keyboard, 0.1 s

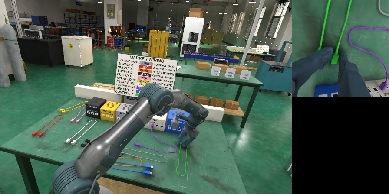R 262 661 800, -27 96 7, -93 -28 26, 21. Base. Camera 1481, 3 41 91, 100 -8 0

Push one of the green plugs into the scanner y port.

> f2
